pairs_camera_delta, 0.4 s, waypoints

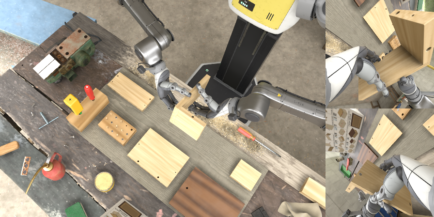R 75 -19 1050, 79 57 -23, -19 59 79, 83, tips 11 1 134, 26 100 136, 7 101 135, -11 101 131. L 118 -42 1078, -79 -57 23, 19 -59 -79, 96, tips 9 6 133, 25 -105 136, 7 -106 135, -11 -106 131. Base. Camera 2055, 2 -40 -92

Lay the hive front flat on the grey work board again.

R: position x=+0 y=+0 z=+0 rotation rx=+0.0 ry=+0.1 rz=+0.0 grip=-16 thumb thumb_x=+0 thumb_y=+50 thumb_z=-8 index index_x=-2 index_y=-29 index_z=-2 middle middle_x=-1 middle_y=-16 middle_z=-2 ring ring_x=+0 ring_y=-8 ring_z=+0 | L: position x=+0 y=+0 z=+0 grip=-3 thumb thumb_x=-1 thumb_y=+3 thumb_z=+0 index index_x=+0 index_y=+7 index_z=+0 middle middle_x=+0 middle_y=+5 middle_z=+0 ring ring_x=+0 ring_y=+8 ring_z=+0 | base forward=+0 left=+0 turn_left=+0.0
